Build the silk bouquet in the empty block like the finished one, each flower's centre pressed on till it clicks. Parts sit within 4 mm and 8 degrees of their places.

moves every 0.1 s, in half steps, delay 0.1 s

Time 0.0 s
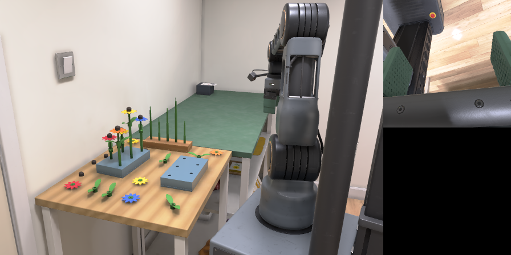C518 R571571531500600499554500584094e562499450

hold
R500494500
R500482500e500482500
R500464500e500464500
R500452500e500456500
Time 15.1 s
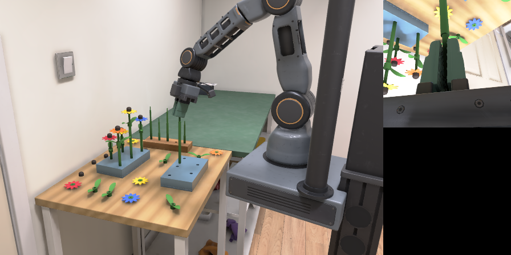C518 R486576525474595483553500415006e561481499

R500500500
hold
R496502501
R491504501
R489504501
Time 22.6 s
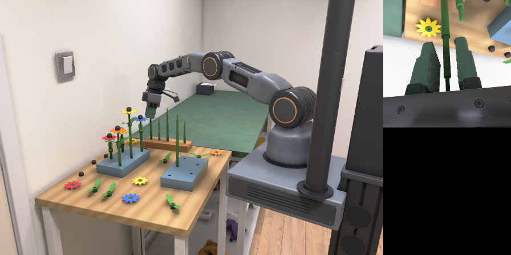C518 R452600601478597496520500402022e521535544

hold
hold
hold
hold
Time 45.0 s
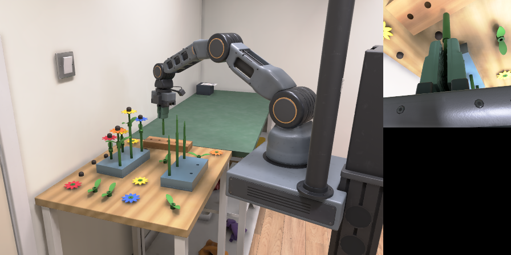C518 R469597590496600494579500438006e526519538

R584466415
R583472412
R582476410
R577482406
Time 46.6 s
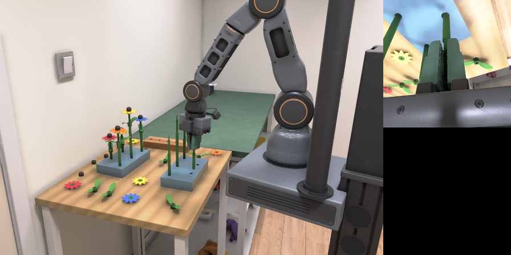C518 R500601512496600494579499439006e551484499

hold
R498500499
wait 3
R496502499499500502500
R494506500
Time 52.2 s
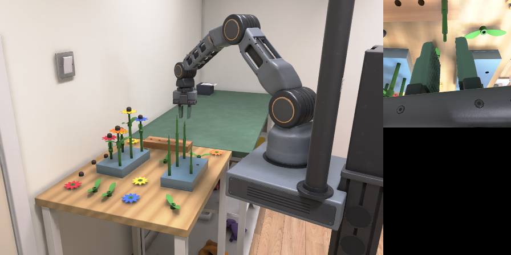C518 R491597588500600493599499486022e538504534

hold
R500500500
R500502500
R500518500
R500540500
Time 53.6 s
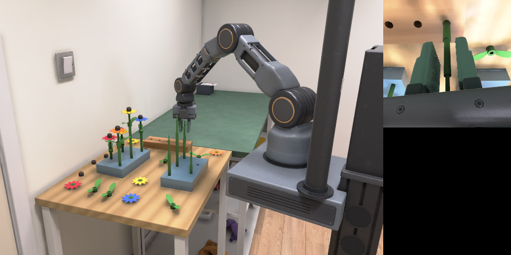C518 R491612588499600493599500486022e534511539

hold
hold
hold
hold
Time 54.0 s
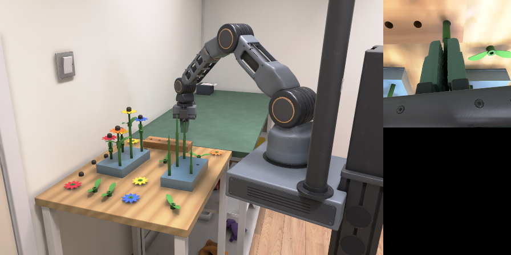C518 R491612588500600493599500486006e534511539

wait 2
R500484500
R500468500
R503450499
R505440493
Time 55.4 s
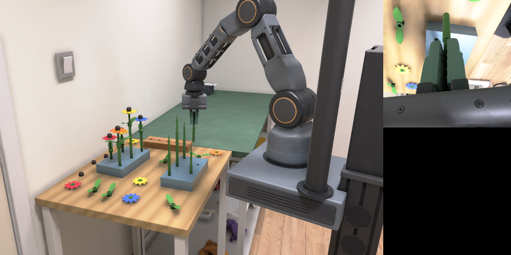C518 R501595559500600494600500504006e547489517

R508528391498482499500
R506526403498486499500
R505520432500490500500
R504512459500494500500
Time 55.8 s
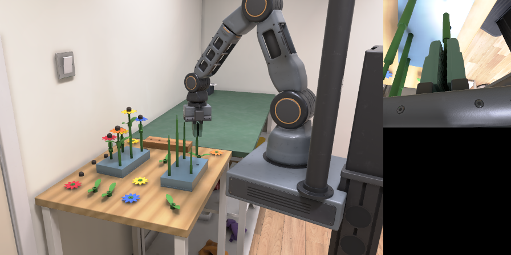C518 R504600536502600493598500518006e549486508

R500506481
R498502493
R501502498
hold
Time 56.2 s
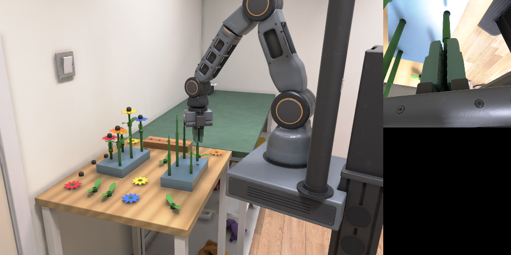C518 R504601530502600493598500521006e549485506

R500500500
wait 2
R501502498
R502506494497500501500
R502510494
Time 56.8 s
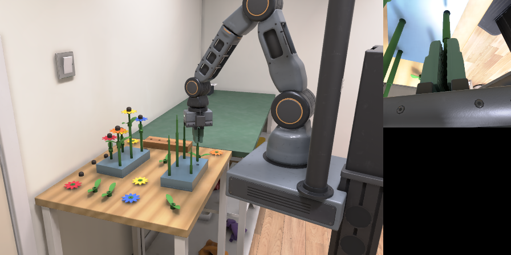C518 R504602530502600493598500521006e549486506

R501510498
R500510500
R500512500
R501512498
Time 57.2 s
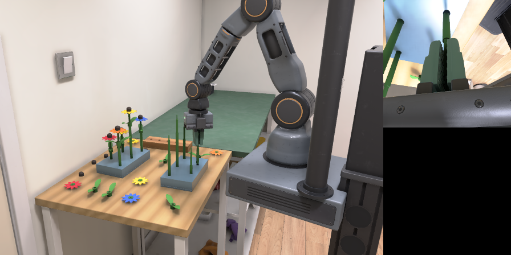C518 R504604529501600492598500521006e548486507

R500512500
R500510500
R500510500
R500512500
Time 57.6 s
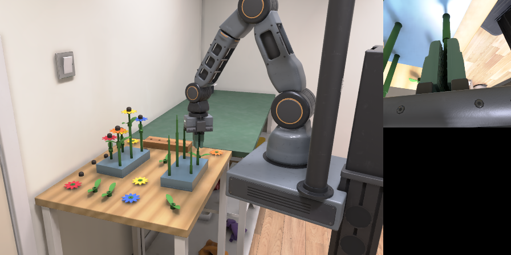C518 R504606529501600492598500521006e546487508

R500512500
R500510500
R500510500
R500512500
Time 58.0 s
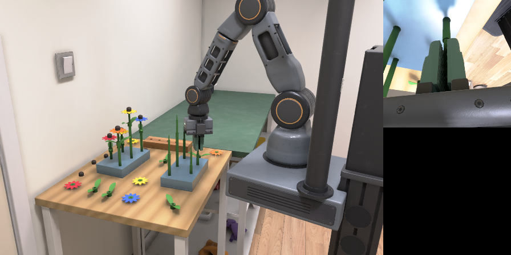C518 R504609529501600492598500521006e544488509

R500512500
R500510500
R500508500
hold
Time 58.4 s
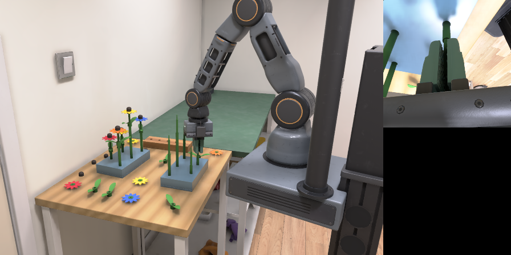C518 R504611529501600492598500521006e542489510

hold
hold
R500500500500500500512
hold
hold
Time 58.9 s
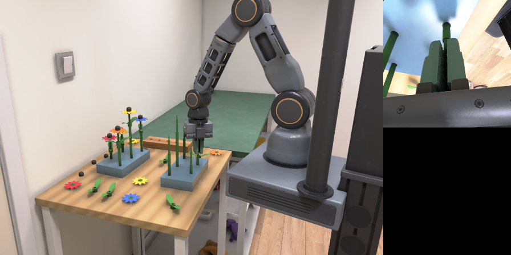C518 R504612529501600492598500521006e542490510

hold
hold
hold
hold
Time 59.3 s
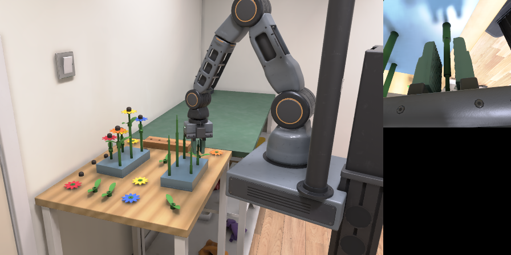C518 R504612529501600492598500521018e542490510

hold
R500486500
R500468500
R500444500
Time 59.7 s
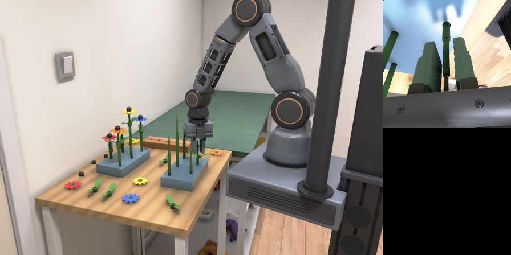C518 R504611529501600492598500521018e542489510

R499430496
R497434478
R493448453500498500505
R484466423
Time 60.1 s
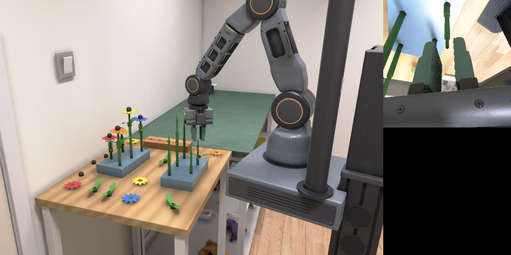C518 R504598527501600492598501521018e552484503

R479482402501496498500
R474510392503490499500
R471538395502486501500
R466558402504484501500
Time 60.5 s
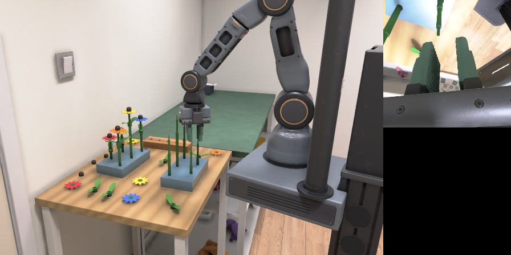C518 R500594508502600494597499525023e555482496

R464566407504484501500
R464570409503482503500
R462570415503482503500
R462568419503486503500
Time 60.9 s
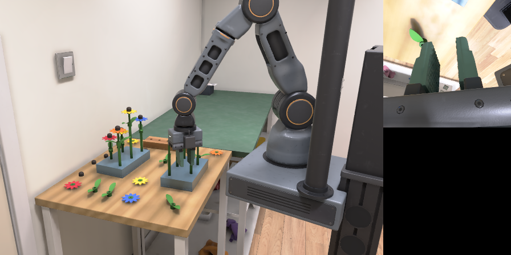C518 R493607488502600498593499536023e540487490

R464560426501490503500
R473544444501492503500
R484526467
R493512485500498500500
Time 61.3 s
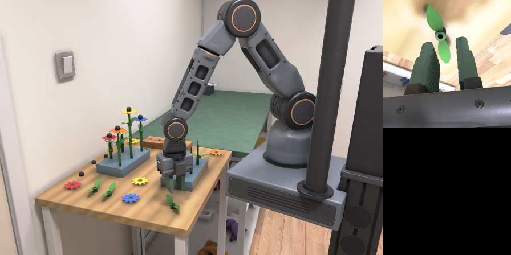C518 R485619472501600501590499544023e528496481

hold
R498502499
hold
R500504500
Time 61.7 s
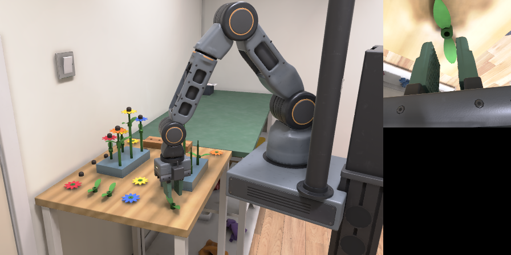C518 R484621470501600501589499545023e526498479

R499516502
R499532502498498499500
R499540502
R502538501
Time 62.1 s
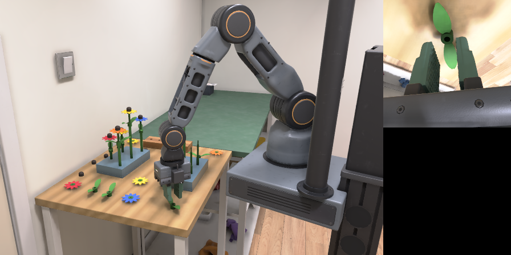C518 R484625470501600500589499545023e523500479

R502528501
R500516500
hold
hold
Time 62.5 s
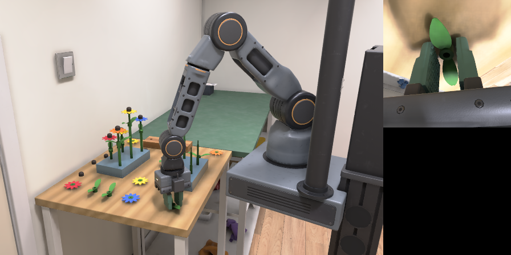C518 R485631471501600500589499546023e519504478

R500500500499498502492
R500500500
R500500500500500500500
hold
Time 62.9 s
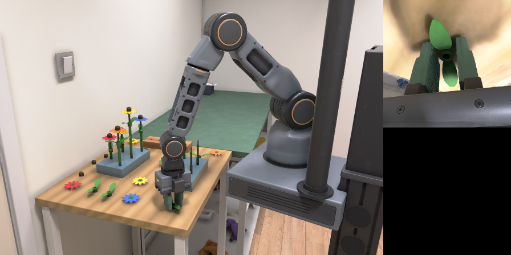C518 R485631471500600499589500547019e519504478

hold
hold
R500486500
R499470502
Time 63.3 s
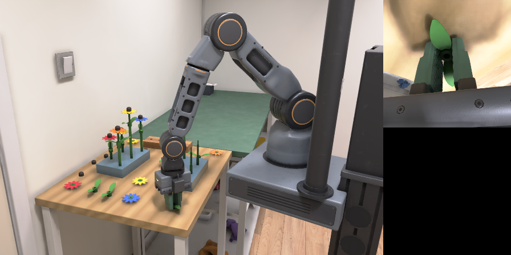C518 R485631470500600500589500546015e519504478

R505454516
R510440533500502500500
R518430551500504500500
R524424565500506500500
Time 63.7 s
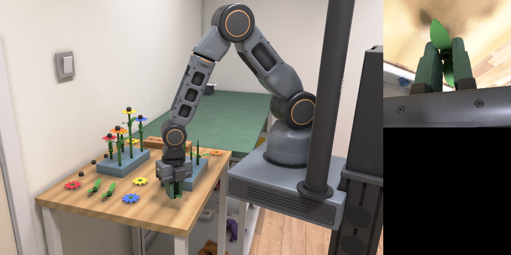C518 R485622474500600499589500546015e526497482

R528424577500508500500
R530430584501510498500
R533438588501510498500
R533442590500508500500
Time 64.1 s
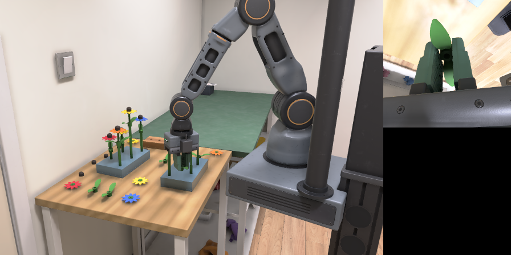C518 R491605490500600499591500541015e541487491

R530448584500508500500
R527456575501506498500
R518468553503504499500
R511480529
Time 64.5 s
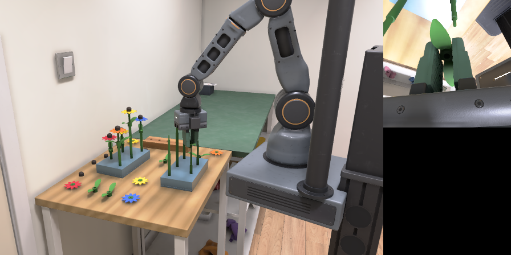C518 R498594508500600498593500536015e555482495

R504490514
R501496509
hold
R500500500
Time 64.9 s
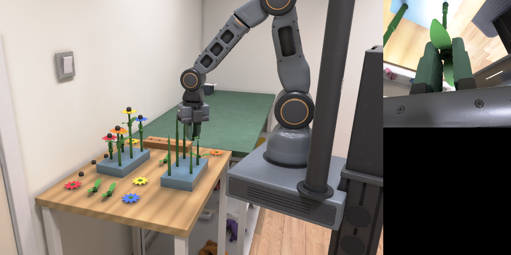C518 R499591512500600499594500535015e557482496

hold
hold
hold
R498504499
R498510499499502502500
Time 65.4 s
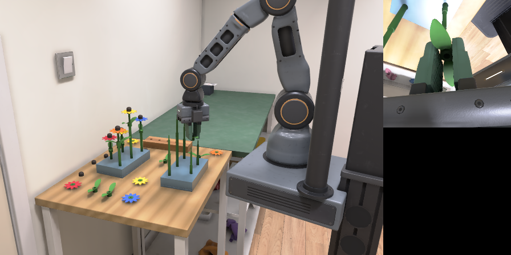C518 R499591512500600499594500535015e557482496

R498512499499502504500
R498510499498502506500
R498510499
R498512499498500506500
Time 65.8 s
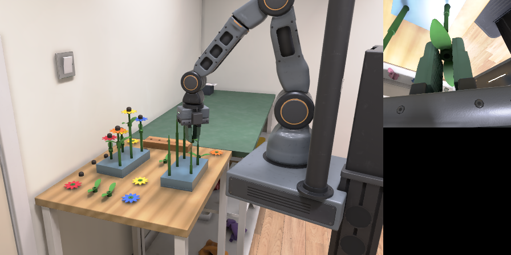C518 R499593512498600499594502534015e556482496

R498512499495500507500
R500512500497500508500
R500510500498500506500
R500510500498500506500
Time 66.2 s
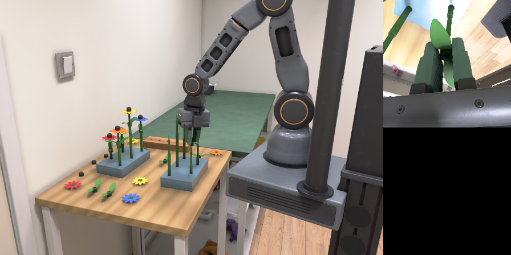C518 R498596512493600497594507533015e555482497

R500512500
R500512500499500502500
R498510499
R500510500
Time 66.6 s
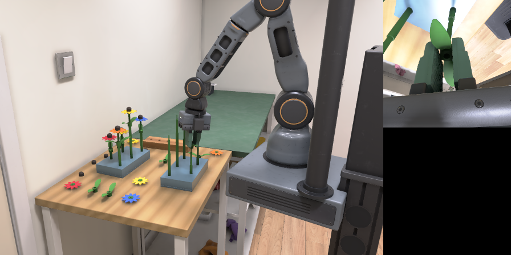C518 R498598512491599496594510533015e554483497

R500512500
R500510500
R504506501
R506506502499500502500
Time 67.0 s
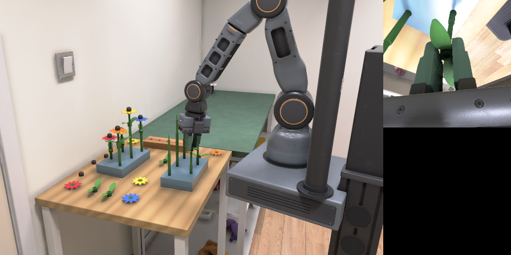C518 R498601512491599496594510533015e552483498

R506508502497500508500
R502510501495500513500
R502510501495500515500
R502506501497500509500
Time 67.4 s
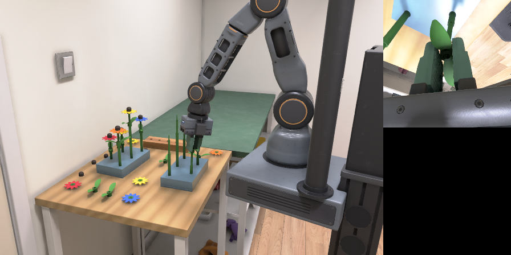C518 R499603512485599494593516533015e552483499

R502502501499500504500
hold
hold
R496504499503500491500
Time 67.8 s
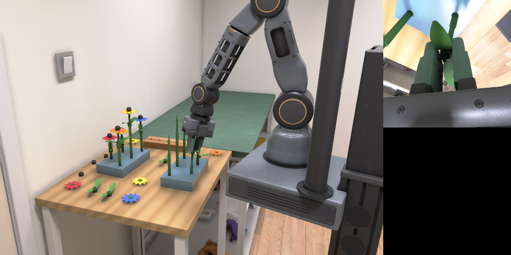C518 R499603512481598492592521533015e552483499

R494506498507500479500
R494510498508500475500
R496514499508500477500
R498522499506500483500
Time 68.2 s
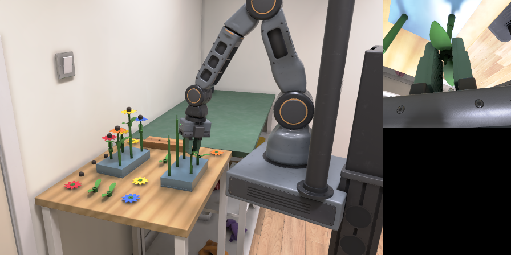C518 R499605512493600496594508533015e548485499

R498530499
R500534500501500498500
R500532500
R500524500
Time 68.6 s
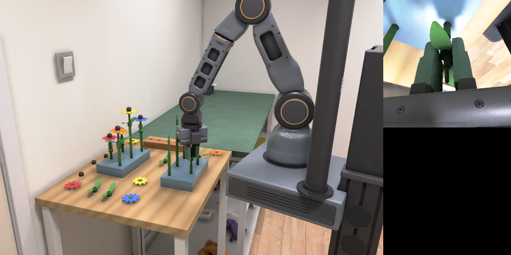C518 R498611512500600499594500533015e541488500

R500516500500500500509
hold
hold
hold
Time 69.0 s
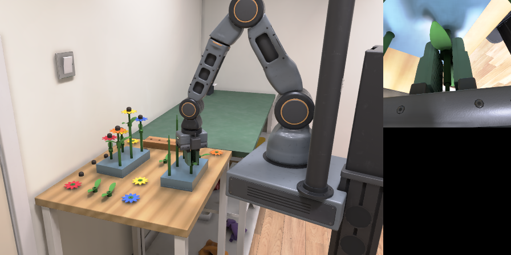C518 R498615512501600499594500533015e537490501

hold
hold
hold
hold
R500484500
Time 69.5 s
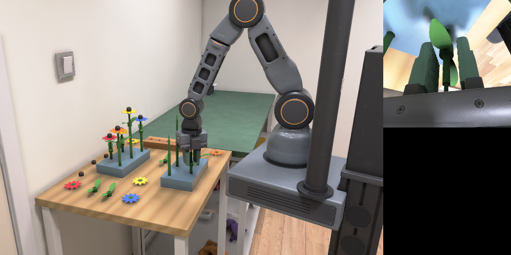C518 R498614512501600499594500533024e537490501

R500464500
R500438500
R501424503500498500500
R509432516500494500500
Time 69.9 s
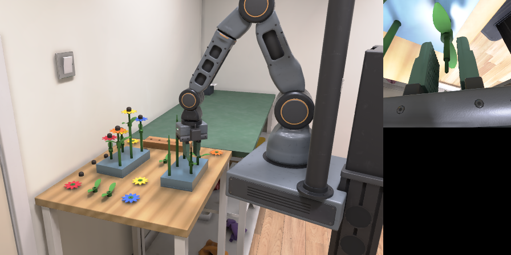C518 R498605512500600499594500534024e544486499

R521452537500486500500
R533466564501474498500
R541474584501462498500
R539492596502452501500
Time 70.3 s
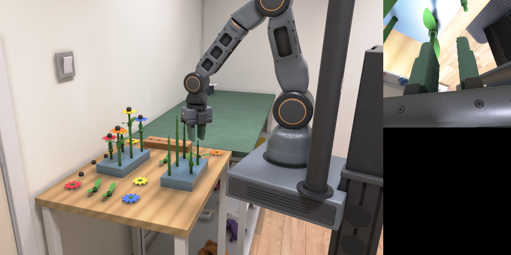C518 R503594522501600499588500547024e555482498

R531514600502446501500
R518536595501444498500
R509554590503444499500
R499566582502446501500
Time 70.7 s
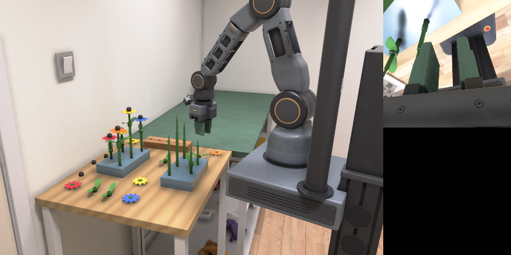C518 R509598542501600499563500577024e554484506

R494574578502446501500
R488578572502452501500
R486576565502462501500
R489558549502474501500
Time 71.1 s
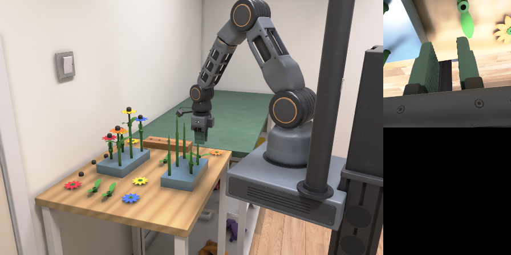C518 R508614558500600499531501595024e543493522

R493540532502484501500
R497520514
hold
hold
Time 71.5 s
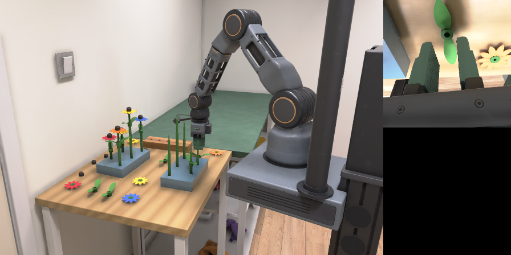C518 R506621564500600500521500598024e538500529

hold
R498518499
R498534499500498500500
R500542500
R500538500
